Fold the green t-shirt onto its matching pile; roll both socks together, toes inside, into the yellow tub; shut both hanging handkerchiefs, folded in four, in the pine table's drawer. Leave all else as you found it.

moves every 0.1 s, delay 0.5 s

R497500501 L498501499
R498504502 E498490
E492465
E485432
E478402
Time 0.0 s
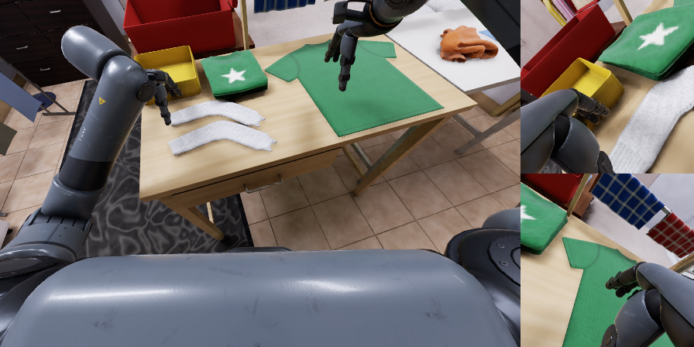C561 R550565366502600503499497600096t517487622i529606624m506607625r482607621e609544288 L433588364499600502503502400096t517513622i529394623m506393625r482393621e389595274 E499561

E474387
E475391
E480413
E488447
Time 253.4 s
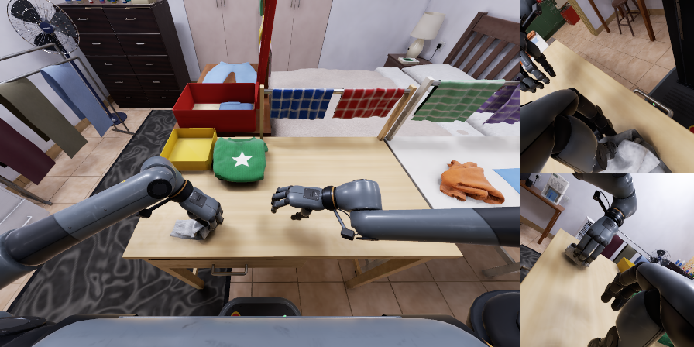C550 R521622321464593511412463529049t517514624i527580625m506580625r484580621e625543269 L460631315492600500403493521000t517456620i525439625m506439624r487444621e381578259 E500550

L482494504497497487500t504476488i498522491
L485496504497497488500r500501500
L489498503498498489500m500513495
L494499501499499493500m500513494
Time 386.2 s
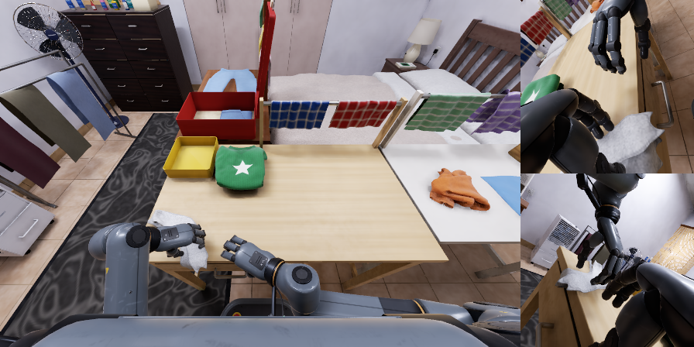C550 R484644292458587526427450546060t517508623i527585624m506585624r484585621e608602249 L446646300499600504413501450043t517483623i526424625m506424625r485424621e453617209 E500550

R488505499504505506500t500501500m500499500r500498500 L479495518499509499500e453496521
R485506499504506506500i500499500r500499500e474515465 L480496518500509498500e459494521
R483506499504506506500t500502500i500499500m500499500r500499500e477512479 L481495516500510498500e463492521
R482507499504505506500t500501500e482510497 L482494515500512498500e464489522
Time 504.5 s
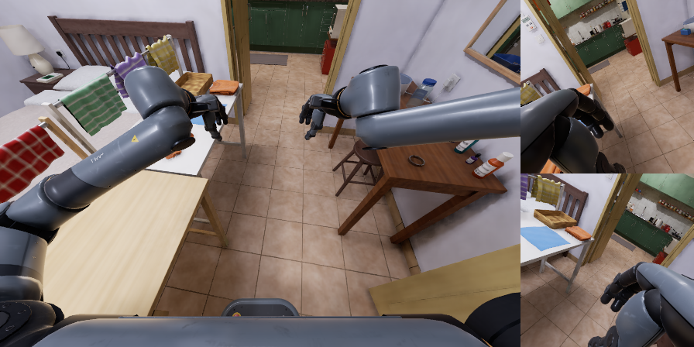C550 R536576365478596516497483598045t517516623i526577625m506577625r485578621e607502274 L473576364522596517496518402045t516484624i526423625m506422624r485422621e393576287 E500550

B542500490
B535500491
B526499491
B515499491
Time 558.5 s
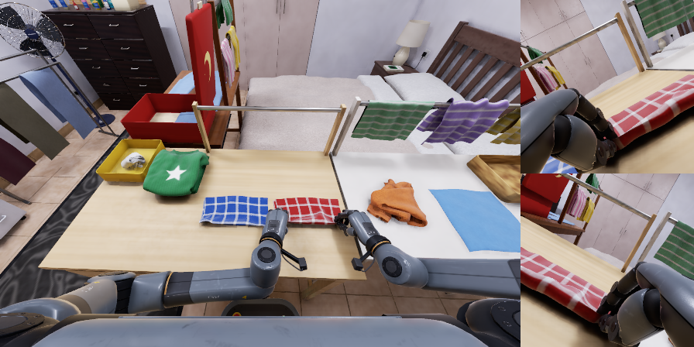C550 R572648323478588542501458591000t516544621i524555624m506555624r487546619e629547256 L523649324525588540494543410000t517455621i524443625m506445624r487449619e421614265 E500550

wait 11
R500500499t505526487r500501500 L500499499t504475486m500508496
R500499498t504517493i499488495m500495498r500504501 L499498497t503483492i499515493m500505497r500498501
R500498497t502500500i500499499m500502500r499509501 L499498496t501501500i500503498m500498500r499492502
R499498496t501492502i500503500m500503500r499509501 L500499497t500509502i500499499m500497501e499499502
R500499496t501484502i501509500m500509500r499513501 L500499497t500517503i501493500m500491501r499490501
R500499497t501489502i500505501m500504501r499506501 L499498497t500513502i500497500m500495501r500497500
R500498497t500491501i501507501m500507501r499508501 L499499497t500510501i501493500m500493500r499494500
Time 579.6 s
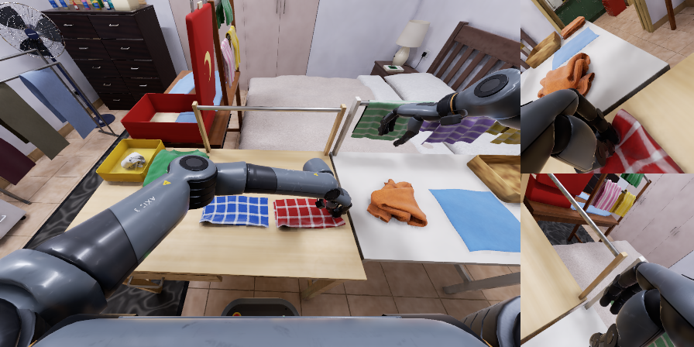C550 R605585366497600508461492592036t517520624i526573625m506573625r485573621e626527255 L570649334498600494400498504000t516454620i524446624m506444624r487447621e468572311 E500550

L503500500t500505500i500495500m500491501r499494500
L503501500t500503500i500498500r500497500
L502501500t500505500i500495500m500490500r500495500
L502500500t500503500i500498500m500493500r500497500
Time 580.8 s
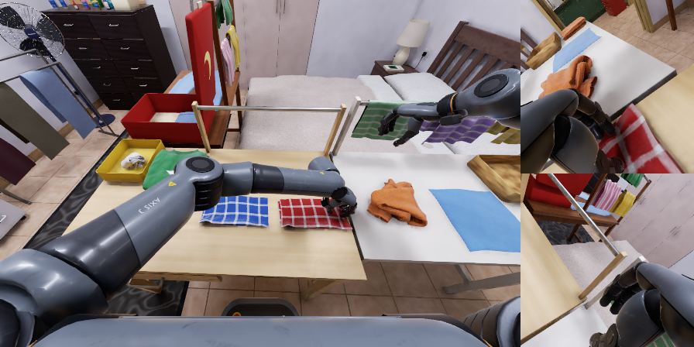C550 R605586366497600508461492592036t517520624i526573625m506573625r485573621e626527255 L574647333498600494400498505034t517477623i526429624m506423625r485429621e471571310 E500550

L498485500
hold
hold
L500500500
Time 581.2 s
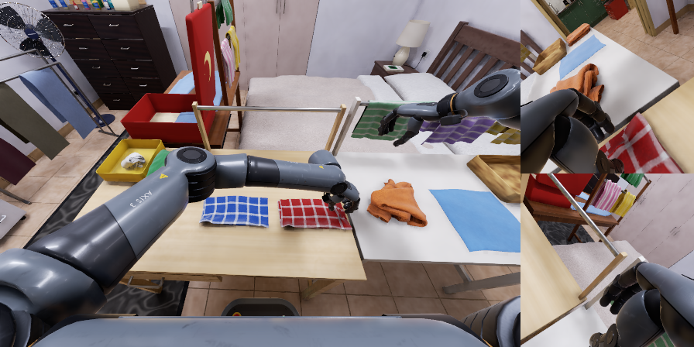C550 R605586366497600508461492592036t517520624i526573625m506573625r485573621e626527255 L573639333500600495400500505035t516479623i526427625m506427625r485427621e468567312 E500550

L499499500500499500500m500499500
L495498501501495498500
L491497501502491496500t500501500i500499500r500499500
L483494502503490495500
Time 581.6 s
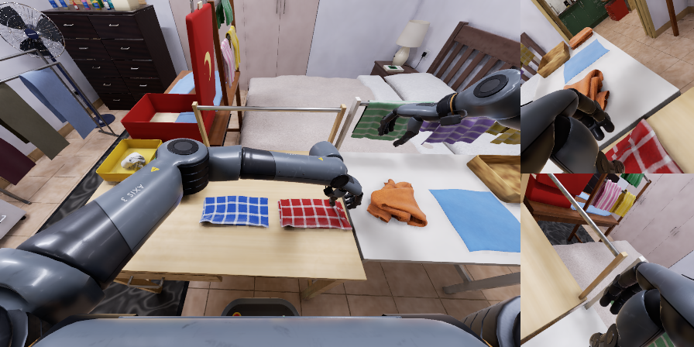C550 R605586366497600508461492592036t517520624i526573625m506573625r485573621e626527255 L572632333500600495400500505038t516480623i526426625m506426625r485426621e465564314 E500550

L476491503502490494500t500502500i500499500m500499500r500499500e464494506
L469489504502490494500e457498503
L465487505502490494500i500499500m500499500r500499500
L461486505502490494500
L457486506502490495500i500499500m500499500r500499500
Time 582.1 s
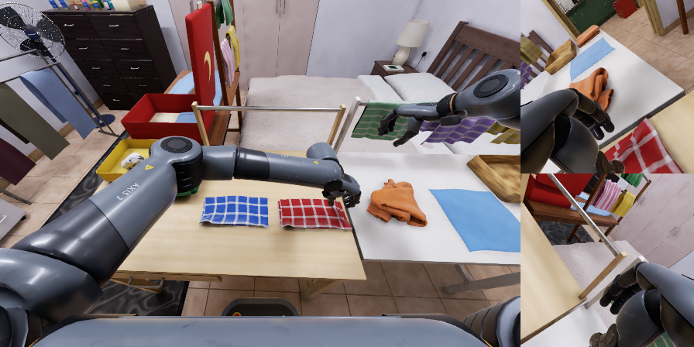C550 R605586366497600508461492592036t517520624i526573625m506573625r485573621e626527255 L570632334503600496400503497038t516480623i526426625m506425625r485425621e461563315 E500550

L454486507502490495500
L453487507502489495500t500501500i500499500m500499500r500499500
L453489506502489495500
L454490505502490495500t501502500i500499500m500499500r500499500
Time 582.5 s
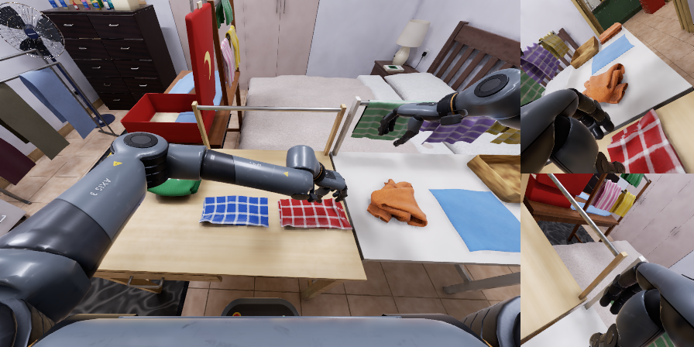C550 R605585366497600508461492592036t517520624i526573625m506573625r485573621e626527255 L558626336512599502402512482041t516482623i526425625m506424625r485424621e442562316 E500550

L455493504502490494500
L457496503502489494500i500499500m500499500r500499500
L457500500504489495500t500501500i500499500r500499500
L456503498506488495500t500501500i500498500m500499500r500498500e466513456
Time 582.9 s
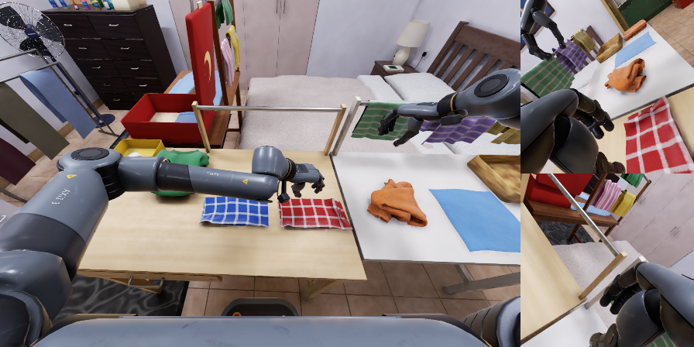C550 R605585366497600508461492592036t517520624i526573625m506573625r485573621e626527255 L539620339520598508408521467042t516482623i526424625m506423625r485424621e419567310 E500550

L452505494506488494500m500499500e468514447
L449507492506488494500t500502500m500498500r500498500e470515438
L446508490507487494500i500499500r500499500e474512432
L446509488507487495500t500502500i500499500r500499500e479506430
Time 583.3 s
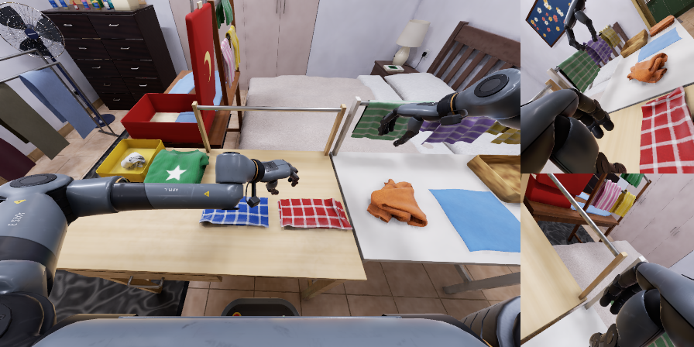C550 R605585366497600508461492592036t517520624i526573625m506573625r485573621e626527255 L519616341527595515417531454045t517484623i526423625m506422625r485423621e401571296 E500550

L449510487506488495500i500499500m500499500e487504432
L453510487506489495500e496508431
L456511487506489495500t500501500i500499500m500499500r500499500e508519425
L456511487507488495500e525530417
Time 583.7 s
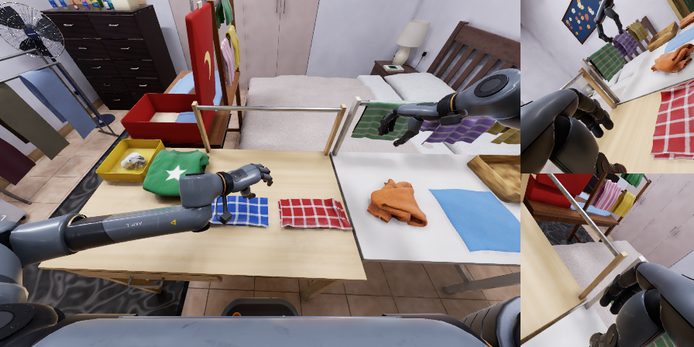C550 R605586366497600508461492592036t517520624i526573625m506573625r485573621e626527255 L499618339532591528429542444047t517485623i526421625m506421625r485421621e386577273 E500550

L458510488507487495500t500501500i500498500m500499500r500498500
L462510490506487495500i500499500r500499500
L471508493507486494500t500502500i500498500m500498500r500498500
L481507495507486494500i500499500r500499500
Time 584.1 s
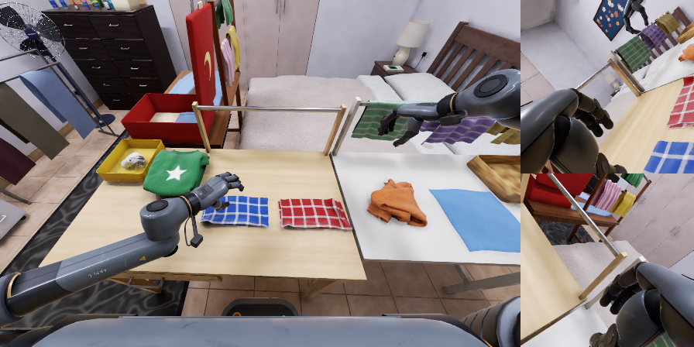C550 R605586366497600508461492592036t517520624i526573625m506573625r485573621e626527255 L477621334533584543444554437050t517487623i527420625m506420625r484420621e380579243 E500550

L490504497504490497500m500499500
hold
L498502501500499500500
hold
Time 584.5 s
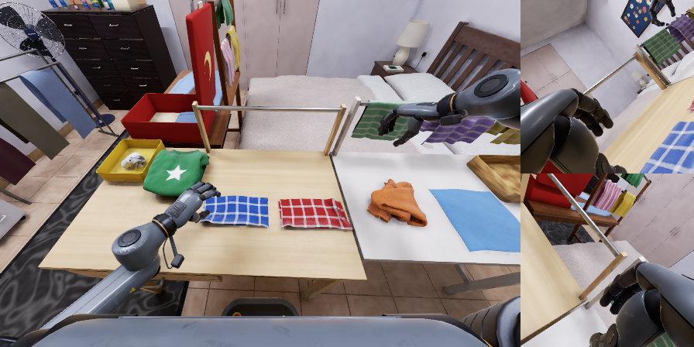C550 R605585366497600508461492592036t517520624i526573625m506573625r485573621e626527255 L460624328532577556460564435052t517487623i527419625m506419625r484418621e395592209 E500550

L499500500
B499500495
B497500484
B495500468
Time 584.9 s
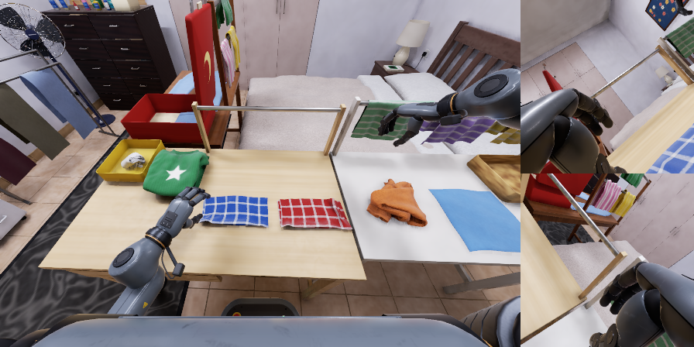C550 R604586366497600508461492592036t517520624i526573625m506573625r485573621e625527255 L455625327527571565472570435055t517489623i527418625m506417625r484418621e415600196 E500550

R501499498 B493500454
R502500498501501500500 L502499499 B491501442
R502500498 B489501435
B488501430
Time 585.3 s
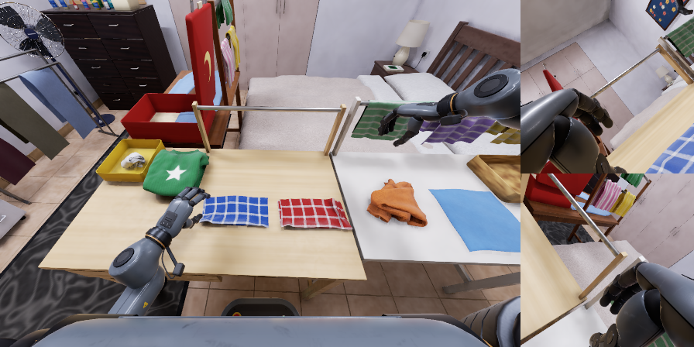C550 R605586366497600508461492592036t517520624i526573625m506573625r485573621e626527255 L455626327527571565472570434055t517489623i527418625m506417625r484418621e415601196 E500550

L500500500 B488501429
B489501429
R500500500 B489501434
B490501441
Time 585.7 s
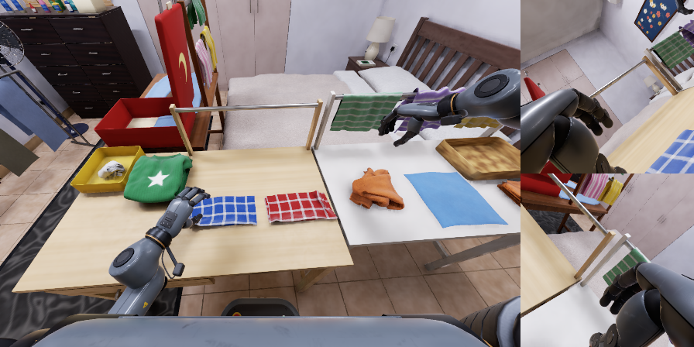C550 R605586366497600508462492592036t517520624i526573625m506573625r485573621e626527254 L455626327527571565472570434055t517489623i527418625m506417625r484418621e415601196 E500550

B492501452
L499500499 B494500464
R498500502 L498501500 B496500479
R497500502 B497500492
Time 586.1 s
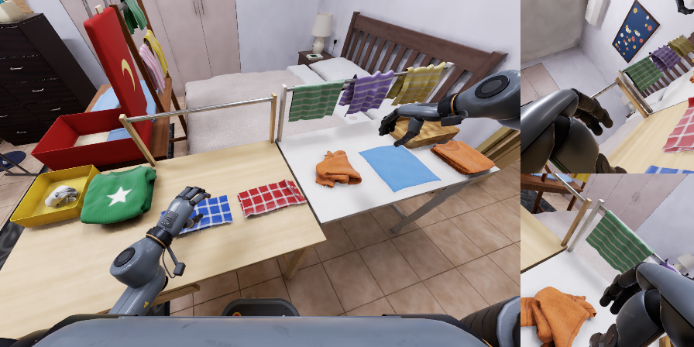C550 R605586366497600508462491592036t517520624i526573625m506573625r485573621e626527254 L455626327527571565472570435055t517489623i527418625m506417625r484418621e415601196 E500550

R497500502 B490500500
L499500500 B475500501
B460500501
B453500501
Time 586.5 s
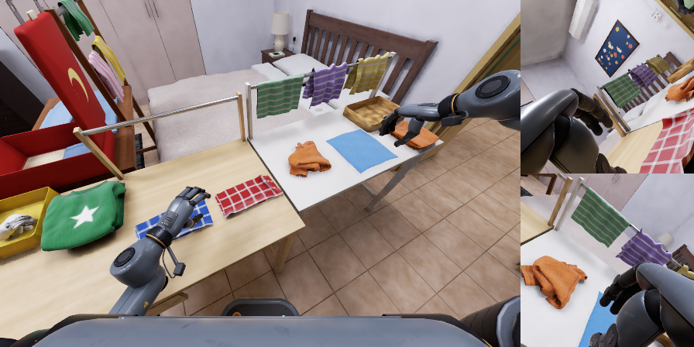C550 R605586366497600509462491592036t517520624i526573625m506573625r485573621e626527255 L455626327527571565472570435055t517489623i527418625m506417625r484418621e415601197 E500550

L500497495 B453500501
B460500501
B473500501
B489500502
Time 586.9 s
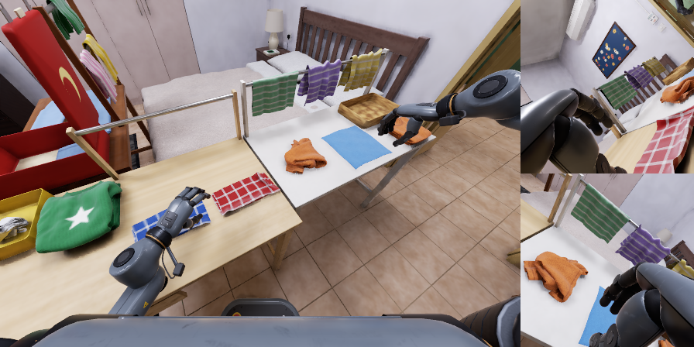C550 R604587365497600507462492592036t517520624i526573625m506573625r485573621e626527252 L455626326527572564472570434055t517489623i527418625m506417625r484418621e415600194 E500550

B498500507
B499500515
B497500526
R499498498500499500500 B495500537
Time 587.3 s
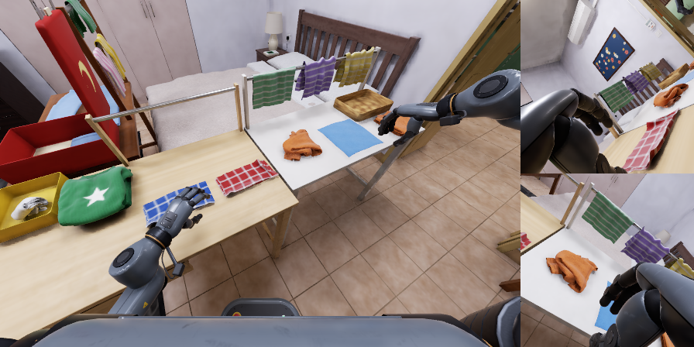C550 R605585366497600509462491592036t517520624i526573625m506573625r485573621e626527256 L454625328527571565472571435055t517489623i527418625m506417625r484418621e415601198 E500550

L498499497 B494500547
R499500501 B493500556
R499501502 B492500563
B492499569
